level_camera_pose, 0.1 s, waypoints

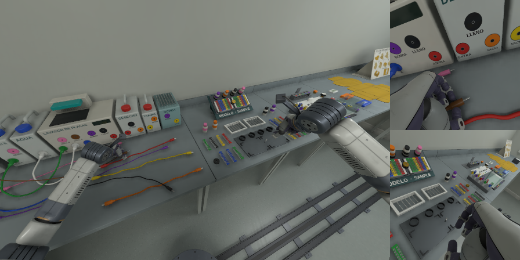R 342 386 397, -22 96 19, 67 0 74, 13, tips 17 27 107, 18 67 107, 6 43 74, -10 40 66, -21 39 59. L -385 582 429, 23 96 18, 63 0 -78, 6, tips 18 -32 106, 18 -62 108, 7 -43 74, -10 -40 66, -22 -39 60. Base. Head 0 43. Camera 580, 0 68 73, 100 0 0
R586597349478596519567500574013t500500500i500500500m500500500r500500500l500500500 L404646357523596518563500422006t500500500i500500500m500500500r500500500l500500500 B500500500 E500500

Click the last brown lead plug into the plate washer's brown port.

R586597349478596519567500574014l501500500 L404646357523596519564500423000t502487494i503514493m500500499r500500498l501500498 E502500
